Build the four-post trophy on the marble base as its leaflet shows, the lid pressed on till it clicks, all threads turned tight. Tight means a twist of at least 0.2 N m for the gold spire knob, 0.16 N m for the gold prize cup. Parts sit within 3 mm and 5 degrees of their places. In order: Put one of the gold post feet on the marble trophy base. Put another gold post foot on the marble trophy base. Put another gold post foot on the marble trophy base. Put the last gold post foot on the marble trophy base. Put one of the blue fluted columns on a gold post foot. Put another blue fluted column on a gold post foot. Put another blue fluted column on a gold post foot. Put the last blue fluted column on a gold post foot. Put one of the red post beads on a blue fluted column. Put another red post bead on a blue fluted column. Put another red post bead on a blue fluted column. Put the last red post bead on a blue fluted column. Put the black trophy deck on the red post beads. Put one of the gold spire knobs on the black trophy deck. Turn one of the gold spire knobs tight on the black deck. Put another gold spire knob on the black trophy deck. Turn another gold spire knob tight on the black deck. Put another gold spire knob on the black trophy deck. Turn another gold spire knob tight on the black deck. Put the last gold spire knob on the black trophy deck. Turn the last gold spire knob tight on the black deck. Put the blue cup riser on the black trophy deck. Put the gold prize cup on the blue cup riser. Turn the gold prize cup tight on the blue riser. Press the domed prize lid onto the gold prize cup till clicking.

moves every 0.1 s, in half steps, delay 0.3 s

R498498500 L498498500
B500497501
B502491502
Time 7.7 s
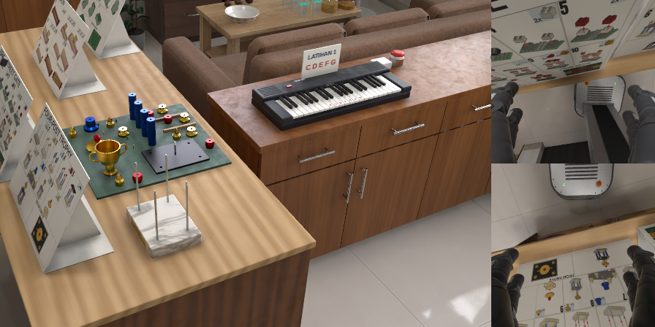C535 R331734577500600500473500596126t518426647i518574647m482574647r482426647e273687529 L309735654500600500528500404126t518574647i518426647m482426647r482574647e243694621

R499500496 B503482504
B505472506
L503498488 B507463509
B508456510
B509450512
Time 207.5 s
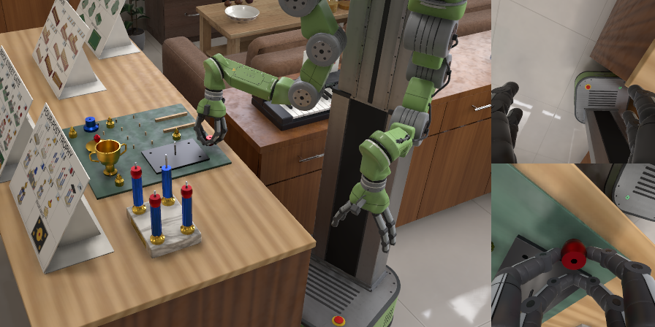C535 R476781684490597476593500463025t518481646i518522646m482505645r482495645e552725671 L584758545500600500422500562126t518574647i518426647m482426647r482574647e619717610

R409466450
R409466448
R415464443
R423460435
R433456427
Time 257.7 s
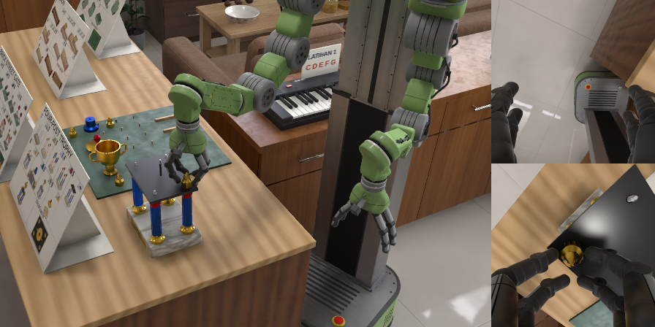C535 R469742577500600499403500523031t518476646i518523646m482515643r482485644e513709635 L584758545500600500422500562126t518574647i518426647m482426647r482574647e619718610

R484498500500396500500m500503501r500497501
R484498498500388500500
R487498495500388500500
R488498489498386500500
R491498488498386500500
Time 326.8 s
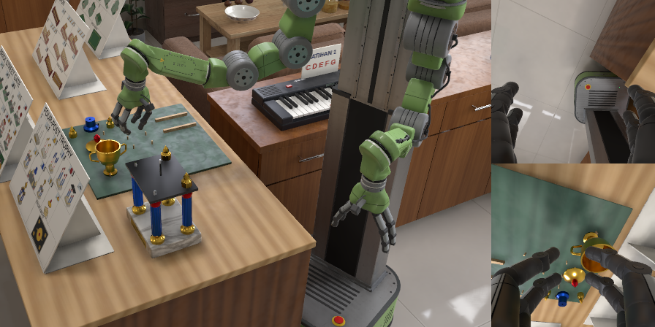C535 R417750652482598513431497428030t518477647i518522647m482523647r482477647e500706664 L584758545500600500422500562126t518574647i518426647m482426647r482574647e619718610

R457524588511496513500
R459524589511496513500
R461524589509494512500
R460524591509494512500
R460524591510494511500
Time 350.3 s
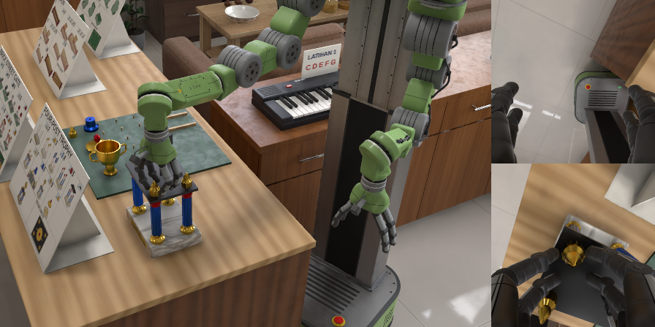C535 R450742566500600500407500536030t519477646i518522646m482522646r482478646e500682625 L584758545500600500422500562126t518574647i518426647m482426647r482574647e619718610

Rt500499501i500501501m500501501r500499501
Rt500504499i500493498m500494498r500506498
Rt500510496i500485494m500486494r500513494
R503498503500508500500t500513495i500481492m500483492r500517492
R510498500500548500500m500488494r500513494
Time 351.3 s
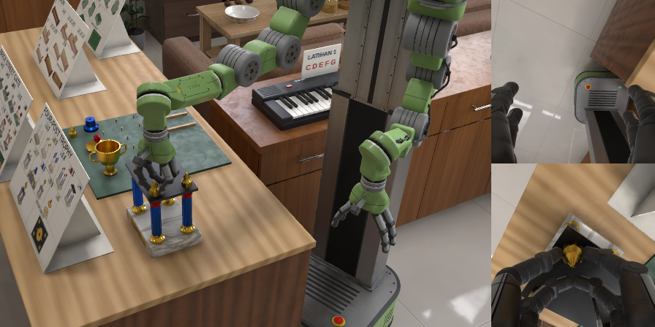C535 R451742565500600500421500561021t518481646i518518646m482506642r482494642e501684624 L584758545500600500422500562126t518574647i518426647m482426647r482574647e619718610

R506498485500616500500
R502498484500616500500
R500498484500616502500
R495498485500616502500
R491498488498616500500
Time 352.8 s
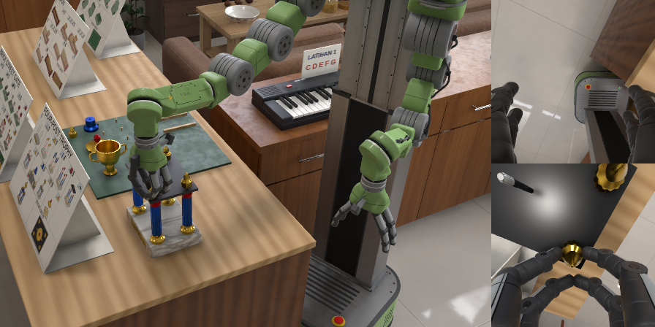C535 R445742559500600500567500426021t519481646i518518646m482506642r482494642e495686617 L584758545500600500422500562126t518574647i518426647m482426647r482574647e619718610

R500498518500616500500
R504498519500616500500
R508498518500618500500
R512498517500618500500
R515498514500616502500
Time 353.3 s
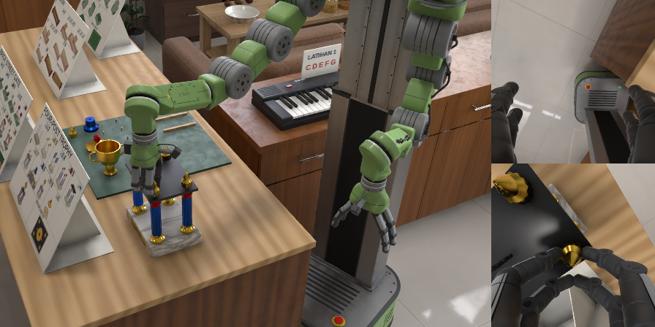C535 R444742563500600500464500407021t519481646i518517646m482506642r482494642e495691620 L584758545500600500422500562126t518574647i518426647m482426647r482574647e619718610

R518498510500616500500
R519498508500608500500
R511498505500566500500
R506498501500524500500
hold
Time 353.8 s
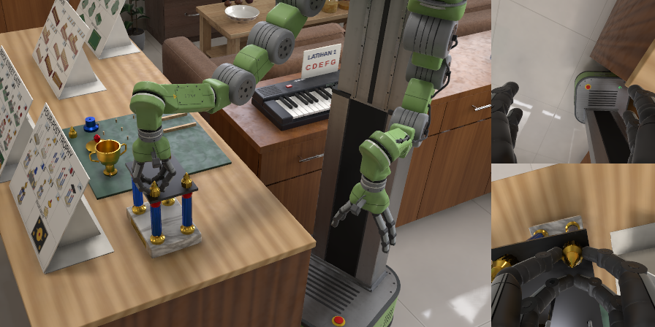C535 R448742566500600500401500489021t518481646i518517646m482506642r482494642e498697623 L584758545500600500422500562126t518574647i518426647m482426647r482574647e619718610

hold
Rt500510497i500485495m500494498r500506498
Rt500504499i500495499m500498499r500502499
Rt500499500i500501500m500501500r500499500
Rt500499500i500501500m500501500r500499500
Rt500498500i500501500m500502500r500498500
Rt500498500i500502500m500502500r500498500
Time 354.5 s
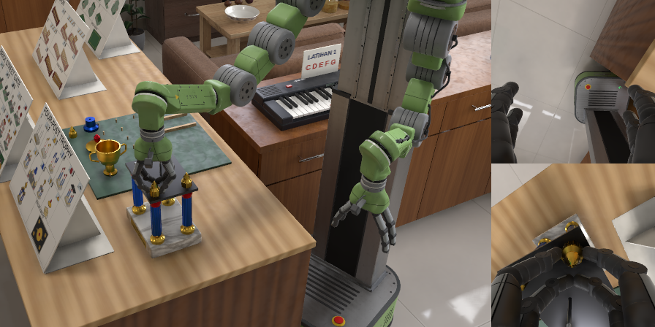C535 R448742566500600500400500499025t518479647i518520647m482508643r482493643e498697623 L584758545500600500422500562126t518574647i518426647m482426647r482574647e619718610

Rt500495500i500504500m500507501r500493501
Rt500497500i500504500m500511503r500488503
Rt500499500m500512503r500488503
Rm500509502r500490502
R501498504500492500500m500506501r500494501
R493498503500450500500
R488498499500406500500m500502501
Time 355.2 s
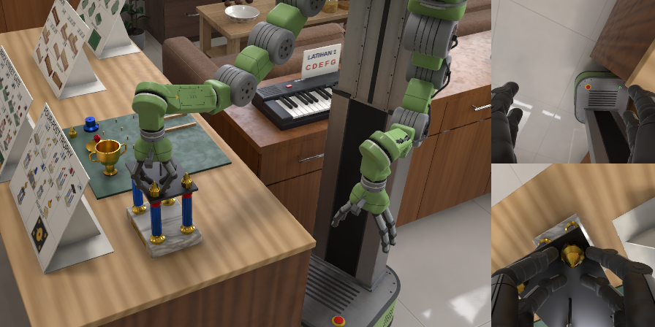C535 R448742566500600500400500499033t518475647i518524647m482519645r482481645e498697623 L584758545500600500422500562126t518574647i518426647m482426647r482574647e619718610

R485498494500388500500
R486498491500384500500
R490496489500384500500
R495498486500384500500
R497498485498384500500
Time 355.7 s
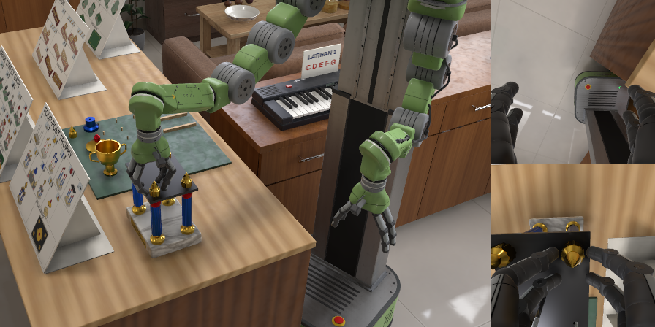C535 R445742565500600500424500435033t518476647i518524647m482524647r482477646e496693621 L584758545500600500422500562126t518574647i518426647m482426647r482574647e619718610

R501498486498384500500
R506496485500384502500
R509498486500384502500
R511498486500384500500
R514498491500384500500
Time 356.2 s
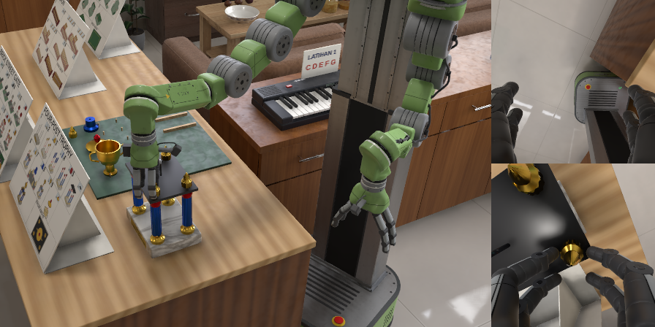C535 R444742561501600500524500403033t518476647i518524647m482524647r482477646e495687618 L584758545500600500422500562126t518574647i518426647m482426647r482574647e619718610

R518496494500384500500
R519498498500384500500
R520498501500384500500
R519500505500384500500
R519498508500386500500
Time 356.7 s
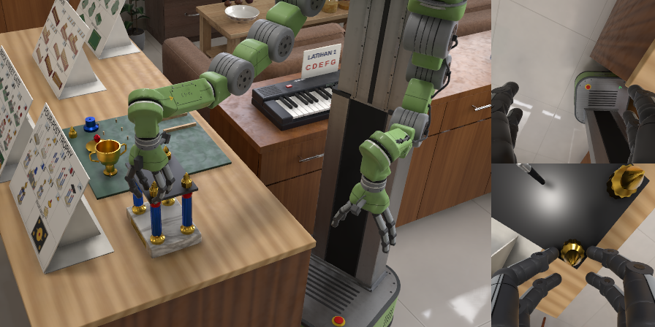C535 R447742557500600500598500479033t518476647i518524647m482524647r482477646e496686617 L584758545500600500422500562126t518574647i518426647m482426647r482574647e619718610

R515498514500384500500
R513498515500384500500
R510500519500384500500
R508498520500384500500
R503498521500384498500
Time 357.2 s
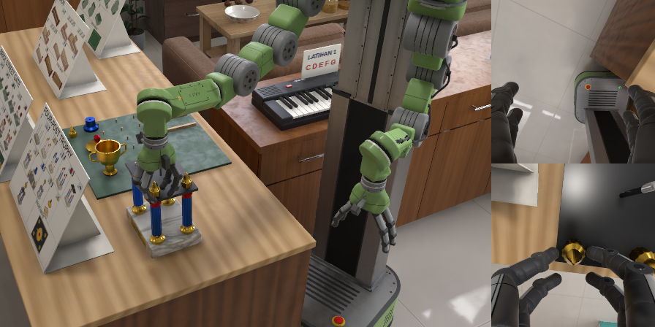C535 R452742559500600500563500578033t518476647i518524647m482524647r482477646e500687620 L584758545500600500422500562126t518574647i518426647m482426647r482574647e619718610

R500498518500384498500
R496500518500384500500
R492498517500384500500
R488498516500384500500t500503500i500497500m500497500r500502501
R485498511500384500500t500503499i500496499m500496499r500503500
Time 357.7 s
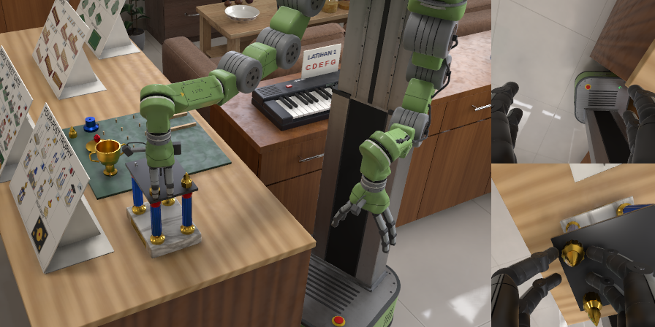C535 R453742563500600500459500591033t518476647i518524647m482524647r482477646e501686624 L584758545500600500422500562126t518574647i518426647m482426647r482574647e619718610

R486498509500392500500t500507498i500490497m500490497r500509498
R493496504500434500500t500504500i500496500m500496500r500504500
R500498502500478500500t500499501i500501501m500497501r500504501
Rt500501500i500497500m500499501r500501500
R501500502t500507497i500488495m500491496r500509496
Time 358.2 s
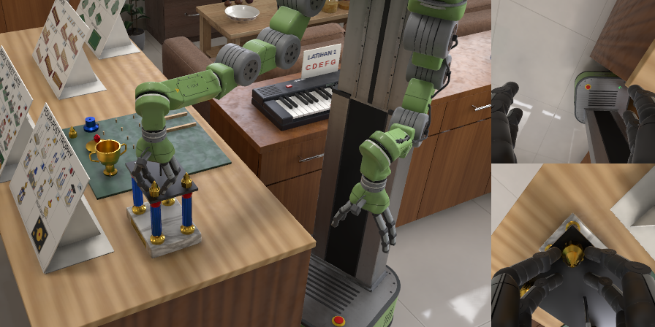C535 R449742566500600500401500512024t518479646i518520646m482518645r482482646e499681625 L584758545500600500422500562126t518574647i518426647m482426647r482574647e619718610

Rt500513495i500481493m500484493r500516493
R503498503500508500500i500482492m500485493r500515493
R510498502500548502500t500514495i500481493m500490496r500511496
R515498497500592502500i500481493
R518498494500612500500
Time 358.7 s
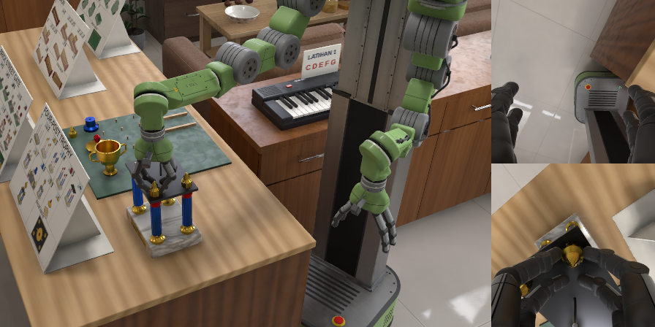C535 R449742566500600500400500508022t518481646i518518646m482507642r482493642e499681625 L584758545500600500422500562126t518574647i518426647m482426647r482574647e619718610

R516498491500616500500
R513498489500618500500
R509498486500618500500
R506498485500616500500
R504498484500616500500
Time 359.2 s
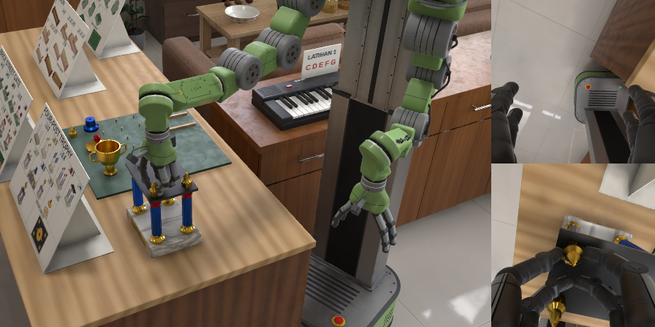C535 R452742564500600500445500584021t519482646i518519646m482506642r482494642e501686623 L584758545500600500422500562126t518574647i518426647m482426647r482574647e619718610

R500498484500616502500
R495498485500616502500
R493498488498616500500
R488498489498616500500
R487498493500616500500
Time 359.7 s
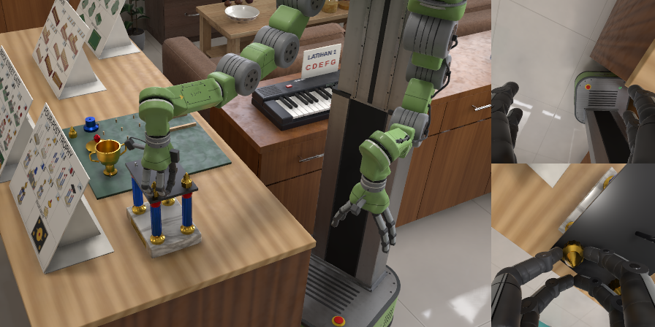C535 R452742560500600501551499586021t519482646i518519646m482506642r482494642e500688619 L584758545500600500422500562126t518574647i518426647m482426647r482574647e619718610

R484498496500616502500
R484498500500616502500
R485498505500616502500
R486498507500616500500
R487498511498616500500
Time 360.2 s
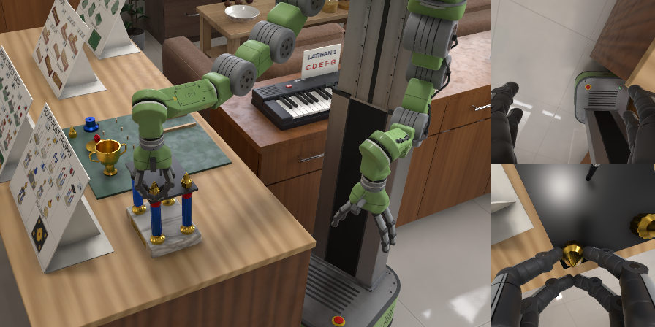C535 R448742558500600500600500493021t519482646i518519646m482506642r482494642e496686617 L584758545500600500422500562126t518574647i518426647m482426647r482574647e619718610

R489498514498616501500
R492498517500616502500
R496498518500618500500
R500498518500616500500
R504498519500616500500
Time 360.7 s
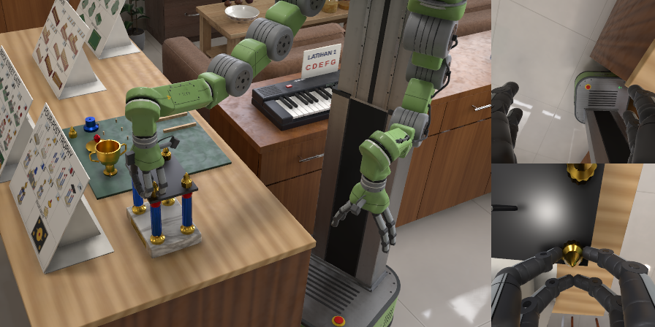C535 R444742560500600500539500408021t519481646i518518646m482506642r482494642e495688619 L584758545500600500422500562126t518574647i518426647m482426647r482574647e619718610

R508498518500616500500
R510498517500618500500
R513498513500618500500
R516498510500616500500
R517498508500608500500
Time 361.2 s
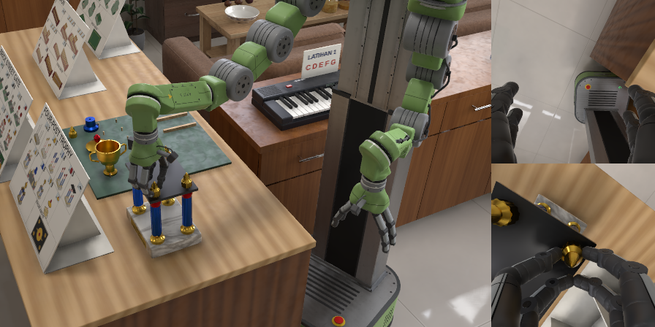C535 R445742565500600500435500424021t518481646i518518646m482506642r482494642e496694622 L584758545500600500422500562126t518574647i518426647m482426647r482574647e619718610

R511498505500566500500
R505498503500524500500
hold
hold
hold
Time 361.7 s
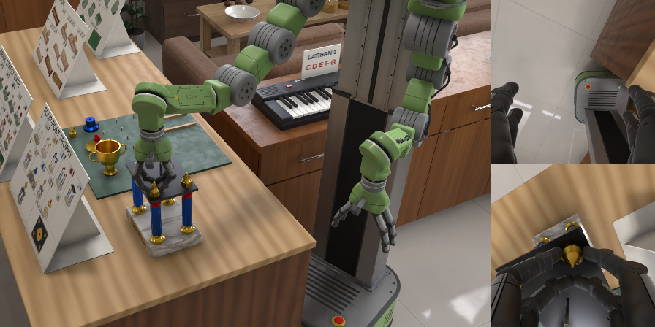C535 R448742566500600500400500499021t518481646i518518646m482506642r482494642e498697623 L584758545500600500422500562126t518574647i518426647m482426647r482574647e619718610

hold
Rt500507498i500490497m500496499r500503499
Rt499500500i500499500m500499500r500501500
Rt500499500i500501500m500501500r500499500
Rt500498500i500501500m500502500r500498500
Rt500498500i500502500m500502500r500498500
Rt500498500i500502500m500503500r500497500
Rt500497500i500504500m500503500r500497500
Rt500499500i500502500m500508501r500492501
Ri500502500m500510503r500489503
Rm500510503r500489503
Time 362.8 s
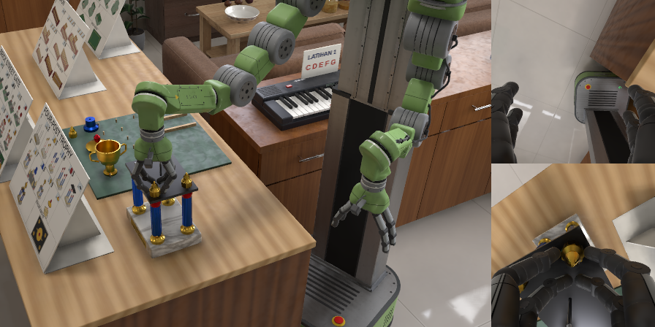C535 R448742566500600500400500499029t518477646i518522647m482510643r482491643e498697623 L584758545500600500422500562126t518574647i518426647m482426647r482574647e619718610

R498498501500474500500m500508503r500492503
R492498500500430500500r500495501
R486498497500400500500m500503501r500497501
R485498494500390500500
R488498491500388500500
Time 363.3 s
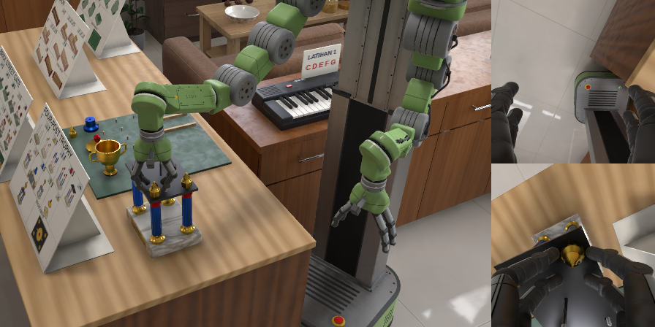C535 R447742566500600500403500475031t518476647i518524647m482522646r482478646e497696623 L584758545500600500422500562126t518574647i518426647m482426647r482574647e619718610

R492498490500390502500
R497496487498390501500
R499498485500388500500
R502498484500388500500
R506498485500390500500
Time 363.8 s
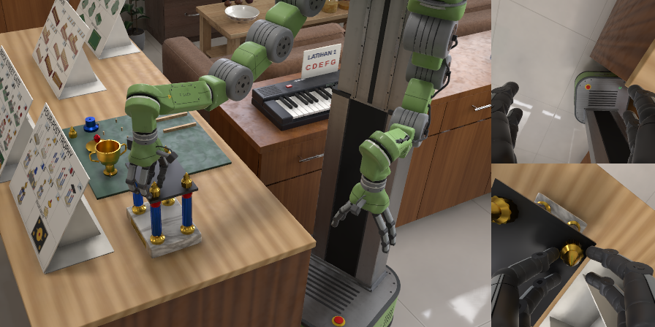C535 R444742563500600500474500403031t518476647i518524647m482523647r482476647e495691620 L584758545500600500422500562126t518574647i518426647m482426647r482574647e619718610

R509498488500390500500
R511496488500390500500
R514496491498390500500
R518498494498388500500
R519500498500388500500
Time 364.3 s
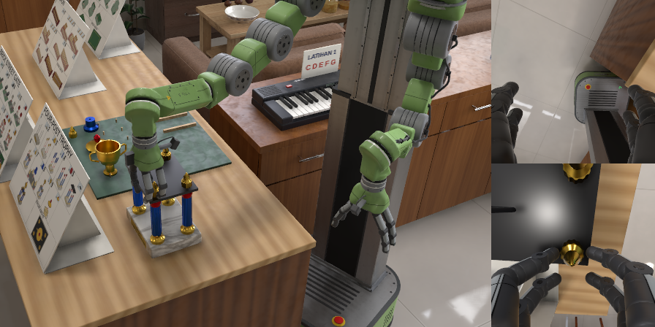C535 R445742558500600501572500430031t518476647i518524647m482523647r482476647e495686617 L584758545500600500422500562126t518574647i518426647m482426647r482574647e619718610

R518498500500390500500
R519498505500390500500
R519498508500390500500
R516498512500388500500e512512509
R513498515500388500500
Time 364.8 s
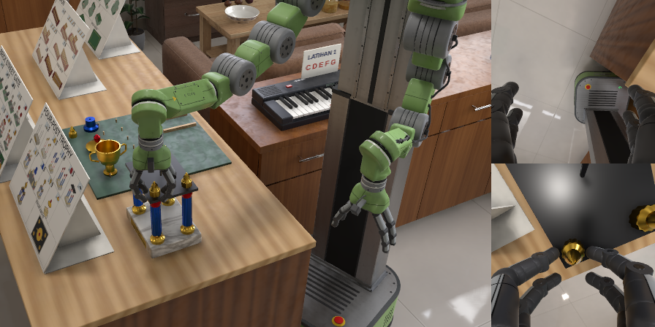C535 R450742557500600500596500528031t518476647i518524647m482523647r482476647e498686618 L584758545500600500422500562126t518574647i518426647m482426647r482574647e619718610

R510500517500390500500
R508500518500390500500
R506498520500388500500
R502498519500390500500
R498498518500390500500
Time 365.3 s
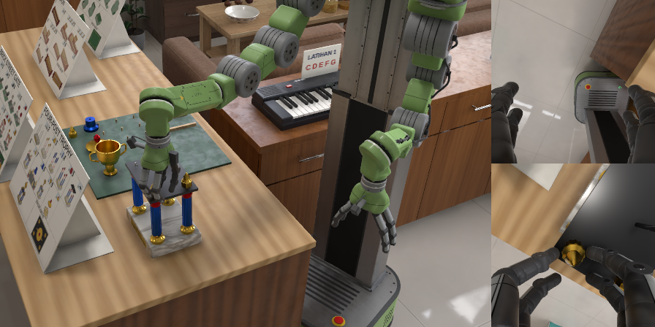C535 R453742561500600500522500597031t518476647i518524647m482523647r482476647e501689621 L584758545500600500422500562126t518574647i518426647m482426647r482574647e619718610

R494500517500388500500
R490498516500388500500
R489498514500390500500
R488498509500406500500t500501500i500498500m500498500r500502500
R492500506500436500500t500508498i500489497m500489497r500512497
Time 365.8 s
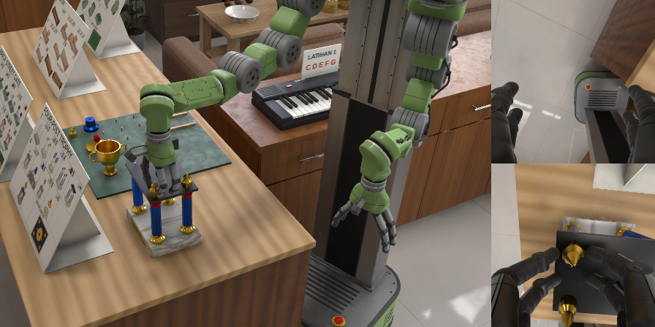C535 R452742565500600500426500567031t518476647i518524647m482523647r482476647e501687624 L584758545500600500422500562126t518574647i518426647m482426647r482574647e619718610

R495498503500458500500t500502500i500498500m500498500r500502500
R498498501500464500500t500506498i500491497m500491497r500509497
R498498501500466500500t500510497i500485495m500487496r500512496
R495498503500466500500t500509497i500486495m500488496r500512496
R497498503500470500500t500512495i500482493m500488495r500512495
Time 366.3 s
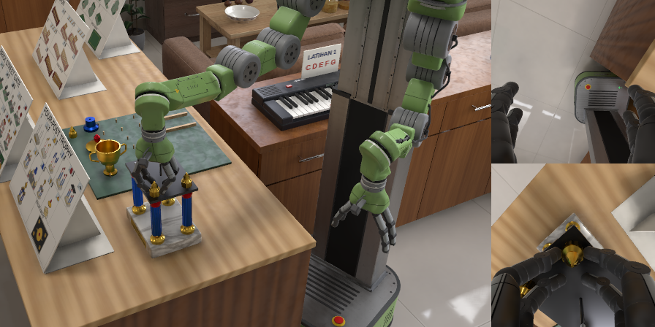C535 R449742566500600500401500512025t518479646i518520646m482518646r482482646e500683625 L584758545500600500422500562126t518574647i518426647m482426647r482574647e619718610

Rt500511496i500485494m500496498r500505498e497442497
R501498502i500484494m500496498
R501498502500500502500t500514495i500479492m500493497r500507497
Rm500492496r500508496
R501498502500500500500t500510497i500485495m500498499r500502499
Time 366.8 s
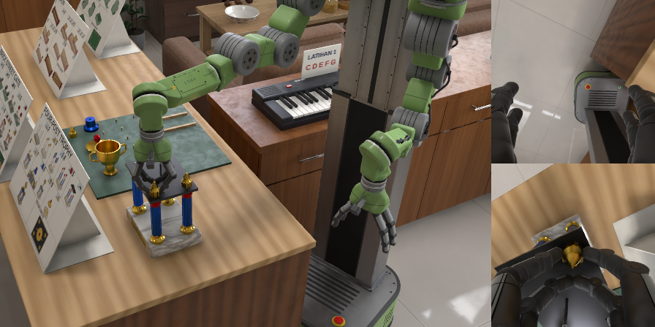C535 R448742566500600500400500493022t519481646i518518645m482506642r482493642e499673624 L584759545500600500422500562126t518574647i518426647m482426647r482574647e619717611

Rt500512496i500482493m500495498r500505498
Rt500510496i500485494m500498499r500502499
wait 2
R501498504
hold
Rt499511496i501484494m500496498r500504498
Rt499514494i501480491m500492496r500508496
Rt499517493i501476489m500489494r500511494
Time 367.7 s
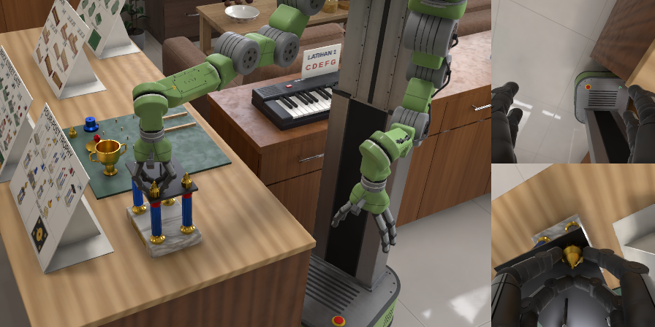C535 R448742566500600500400500492022t519481646i518518646m482506641r482494642e499674624 L584759545500600500422500562126t518574647i518426647m482426647r482574647e619718611

R503498505500504500500t500520491i501471486m500484492r500516492
R507496506500538500500t500523489i501468483m500481489r500519489e504528501
R514496503500584500500t500524488i501466481m500480488r500520488
R518496500500610500500
R519496498500616500500t500523489i501466482
R518496494500616500500
R514496491500616500500
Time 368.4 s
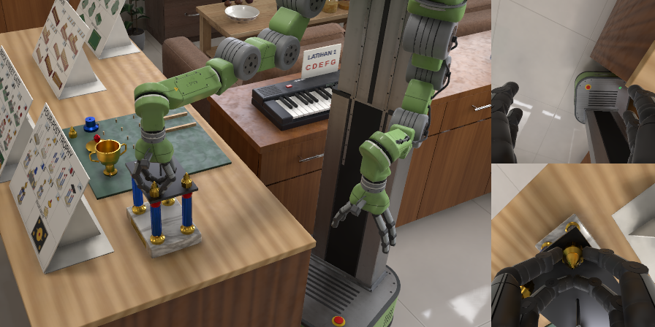C535 R450742566500600500406500533020t518482645i518518645m482505641r482495641e501680625 L584758545500600500422500562126t518574647i518426647m482426647r482574647e619718610

R513496489500616500500
R509496486500616500500
R506496485500616502500
R502496484500618502500
R497496485498616500500i501467482
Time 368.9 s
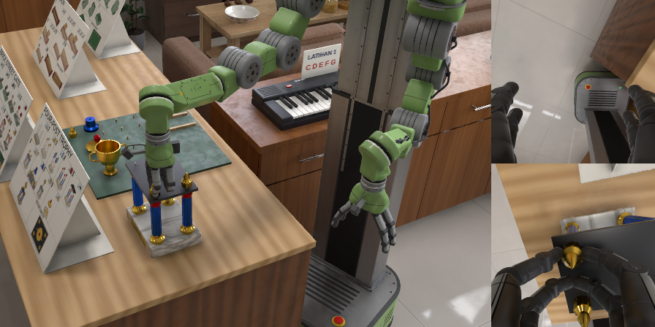C535 R452742563500600500486500599020t519482645i518517645m482505641r482495641e501684622 L583758545500600500422500562126t518574647i518426647m482426647r482574647e619718610

R495496486498616500500
R491496488500616500500
R488496491500616500500
R487496495500616502500
R484496498500616502500i501467482
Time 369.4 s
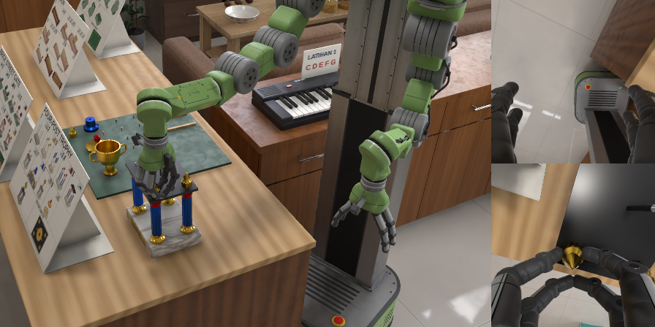C535 R451743559500600500582500558020t519482645i518517645m482505641r482495641e498686619 L584758545500600500422500562126t518574647i518426647m482426647r482574647e619718610

R485496503500616502500i501467482
R485496505500616502500i501467482
R486496509498616500500i501467482
R487496513498614500500i502467482
R491496512500594502500i502467482
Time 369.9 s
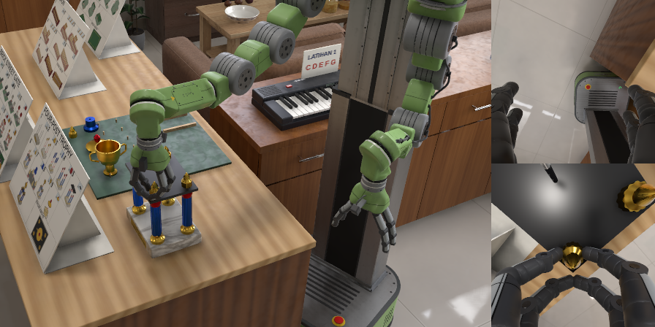C535 R447743558500600501589500454020t519482645i518517645m482505641r482495641e496686617 L584758545500600500422500562126t518574647i518426647m482426647r482574647e619718610

R494496509500568502500i502467482
R496496509500554500500i502467482
R496496509500550500500i502467482
R496496509500550502500i502467482
R496496509500550502500i502467482
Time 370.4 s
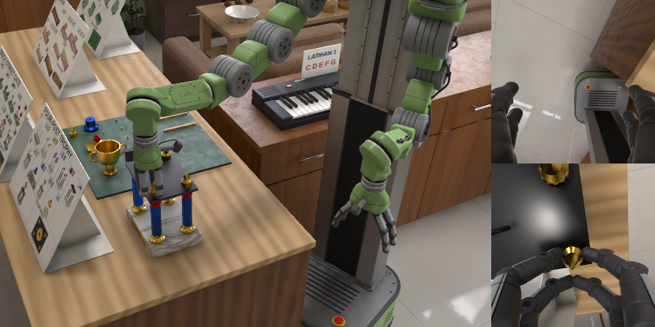C535 R445743561500600500524500403020t518482645i518517645m482505641r482495641e495688619 L584758545500600500422500562126t518574647i518426647m482426647r482574647e619718610

R496496509500540500500i502467482
R496496507500526500500i502467482
R496496507500520502500i502467482
R496496507500518502500i502467482
R496496507500518500500i502467482
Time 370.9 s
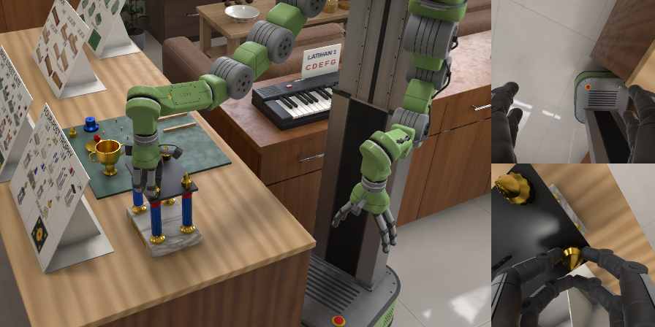C535 R445743562501600500484500401019t518482645i518517645m482505641r482495641e495690620 L584758545500600500422500562126t518574647i518426647m482426647r482574647e619718610

R496496507500518500500i502467482
R494496507500518502500i502467482
R496496509500518502500i502467482
R496496509500518500500i502467482
R496496509500520500500i502467482
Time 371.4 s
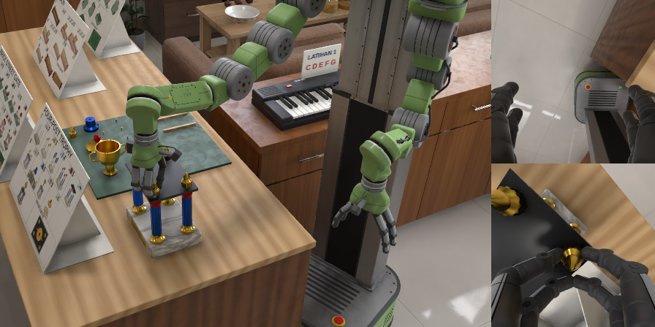C535 R445743563500600500469500405019t518482645i518517645m482505641r482495641e495691620 L584759545500600500422500562126t518574647i518426647m482426647r482574647e619718610

R496496509500520502500i501467482
R498496508500520500500i501467482
R500496508500528500500i501467482
R502496511500542500500i501467482
R504496511500550502500i501467482
